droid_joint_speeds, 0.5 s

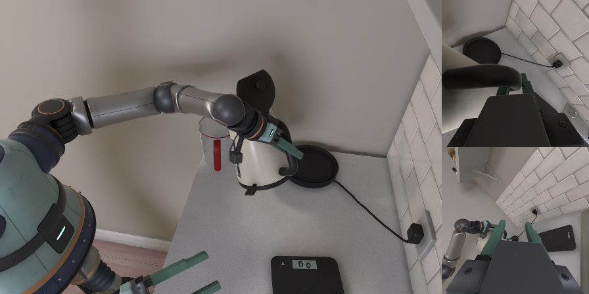R joints 34 46 -28 130 -149 34 -103, 514 -105 287, 80 60 8, 47 -53 -71, 44. L joints 88 34 -65 82 43 -91 95, 653 266 239, 67 26 -69, 67 -60 43, 23. Torso joints 372. Camera 598 -391 849, -14 72 -68, 98 18 -2

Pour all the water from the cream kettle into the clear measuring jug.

[0.00, 0.00, 0.00, 0.00, 0.00, 0.00, 0.00, 0.44, -0.03, 0.33, 0.16, 0.07, -0.15, 0.23, 0.33, 1.00, -0.001]
